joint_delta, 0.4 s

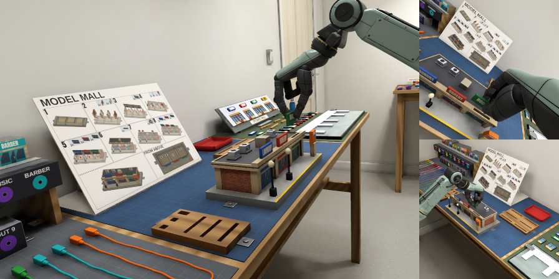R joints 27 -1 127 5 -86 -6, 508 -175 156, 5 -1 -100, 94 -34 5, 1, tips 19 45 148, 31 66 150, 8 66 150, -13 51 68. Torso joints 756. Base. Camera 523 670 281, 24 -95 -21, -97 -23 -10

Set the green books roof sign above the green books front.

R546494474525528458499t501512497i499495498m499494497r500500500 B500500500
